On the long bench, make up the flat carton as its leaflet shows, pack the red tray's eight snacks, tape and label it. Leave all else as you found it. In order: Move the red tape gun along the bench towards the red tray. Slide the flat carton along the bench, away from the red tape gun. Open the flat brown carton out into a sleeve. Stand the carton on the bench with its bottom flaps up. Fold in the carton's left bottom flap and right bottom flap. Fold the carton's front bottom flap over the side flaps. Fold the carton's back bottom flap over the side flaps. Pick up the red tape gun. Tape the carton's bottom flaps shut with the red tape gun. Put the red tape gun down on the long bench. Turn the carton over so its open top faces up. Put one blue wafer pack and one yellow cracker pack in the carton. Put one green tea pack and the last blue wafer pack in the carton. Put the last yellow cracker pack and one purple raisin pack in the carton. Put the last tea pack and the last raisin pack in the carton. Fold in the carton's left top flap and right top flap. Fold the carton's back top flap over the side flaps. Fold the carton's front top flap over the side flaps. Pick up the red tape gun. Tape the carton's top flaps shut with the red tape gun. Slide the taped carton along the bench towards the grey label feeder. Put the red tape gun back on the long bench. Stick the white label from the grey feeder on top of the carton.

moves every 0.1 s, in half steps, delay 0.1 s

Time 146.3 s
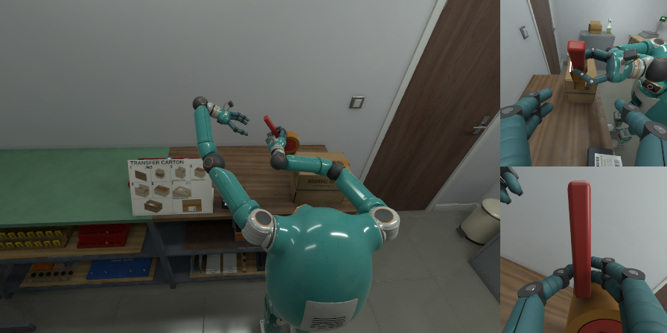C541 R538686523503500600577437497016t500482646i512515646m488514646e608706477 L501677519588547499499500400091t500555646i512446647m488446647e469685457

R453534499499500462500e465492486
R457542500497500462500e467496487
R462544501498498463500e471498488
R464548500499498462500
R468552498499500462500
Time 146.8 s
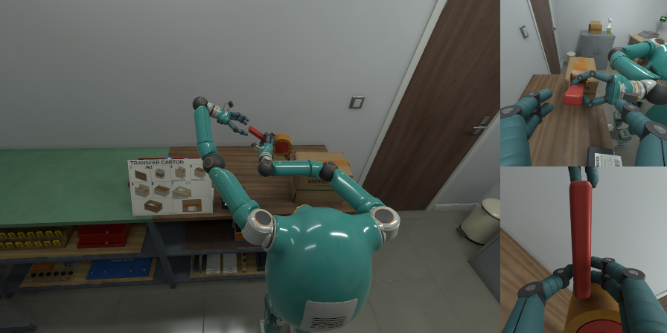C541 R525697523503499600551414498016t500482646i512515646m488514646e599705473 L500677519588547500499500400091t500555646i512446647m488446647e469685457

R473556499498500460500
R477558500498498460500
R480562500498498460500
R484562501499500462500e481512488
R488562499499500462500e483512489
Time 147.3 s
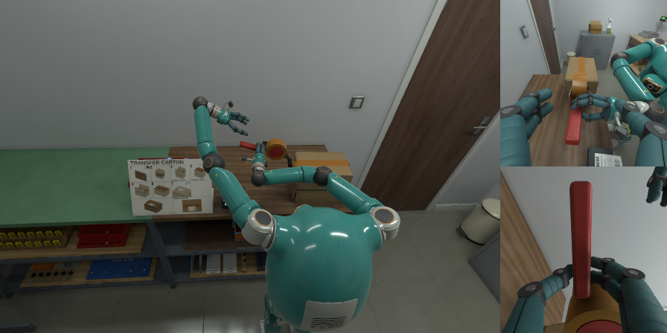C541 R518713523502499600517401498016t500481646i512515646m488514646e592709470 L501677520588547500499500400091t500555646i512446647m488446647e469685457

R493558499498500463500e489514491
R496538499498498476500e494510495
R500512500t500529485m500481492
hold
hold
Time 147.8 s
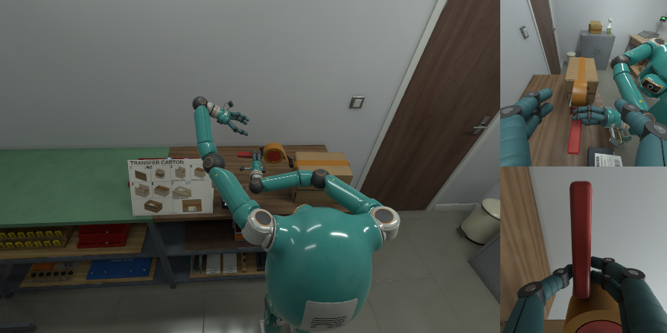C541 R517723524502498600497400498016t500481646i512514646m488513646e590711468 L501677519588547500499500400091t500555646i512446647m488446647e469685457

hold
R500498500500502497500
hold
L500498497
hold
